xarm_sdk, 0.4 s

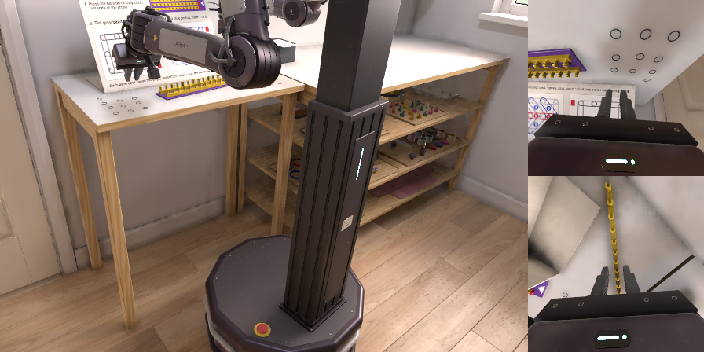R 592 -240 851, -1 0 -100, 62 -79 0, 25. L 442 234 875, 66 -14 -74, 20 98 0, 14. Base. Camera -565 760 1216, 58 -63 -51, -71 -70 7
right.set_servo_cartesian([591.7, -239.6, 851.1, -179.7, 0.3, 38.1])
right.set_gripper_position(197)
left.set_servo_cartesian([442.1, 233.6, 874.7, -180.0, 42.2, 168.4])
left.set_gripper_position(107)
base.move(0.0, 0.0, 0.0)

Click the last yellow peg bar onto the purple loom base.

right.set_servo_cartesian([591.8, -241.0, 829.5, -180.0, -0.2, 38.6])
base.move(0.1, 0.0, 0.0)
